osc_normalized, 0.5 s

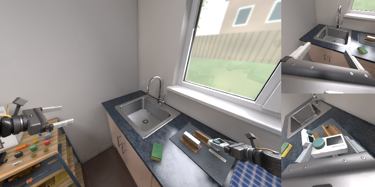R 546 -445 101, 78 37 -51, 34 -93 -15, 99. L 472 404 330, 83 -43 -35, -52 -83 -19, 110. Base. Camera 140 7 629, 89 6 -45, 7 -100 0

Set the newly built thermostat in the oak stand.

[0.213, 0.061, 0.128, 0.115, 0.591, -0.529, -0.63, 0.000, 0.000, 0.000, 0.000, 0.000, 0.000, -1.00, 0.000, 0.000, 0.000]
